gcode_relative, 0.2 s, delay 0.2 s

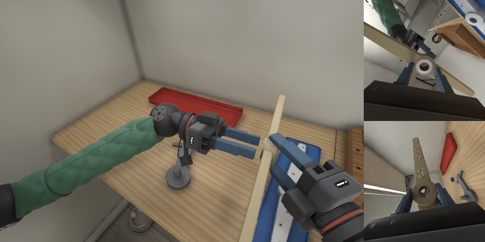R 653 -167 219, 68 73 0, -1 0 -100, 57. L 652 -126 219, 0 -100 0, 93 0 -36, 52. Camera 388 -148 499, 63 44 -64, 50 -86 -10

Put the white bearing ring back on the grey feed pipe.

T1 G91 G1 X-0.1 Y0.3 Z0.1 A0.0 B0.0 C0.0 S46.6
T2 G91 G1 X-0.1 Y0.3 Z0.1
